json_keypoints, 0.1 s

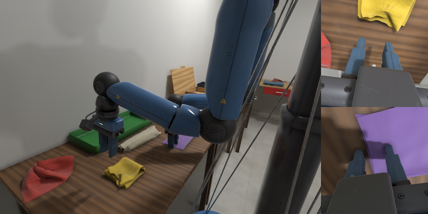R 332 -43 14, 0 -6 -100, 0 -100 6, 35. L 397 304 132, 5 0 -100, -100 -1 -5, 30. Base. Camera -2 626 456, 50 -80 -32, -84 -54 4
{"right": {"points": [331.9, -36.1, 133.4, 331.9, -15.6, 12.0, 332.1, -70.7, 15.2]}, "left": {"points": [390.4, 304.2, 251.5, 371.5, 304.2, 130.4, 421.8, 304.5, 133.0]}, "base": [0.0, 0.0, 0.000]}

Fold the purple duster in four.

{"right": {"points": [331.8, -38.1, 130.1, 331.8, -25.5, 8.9, 332.0, -67.4, 11.8]}, "left": {"points": [390.8, 304.3, 251.6, 371.9, 304.3, 130.5, 422.2, 304.7, 133.1]}, "base": [0.1, 0.1, 0.000]}
